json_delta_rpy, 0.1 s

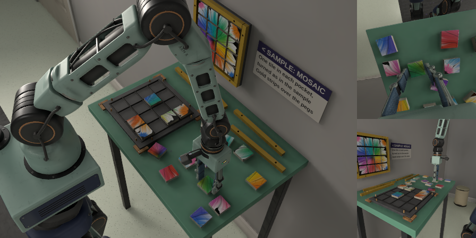R 389 -182 30, 0 0 -100, -9 100 0, 54. Base. Camera -58 -628 1035, 39 53 -75, 80 -60 0

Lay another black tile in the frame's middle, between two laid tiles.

{}
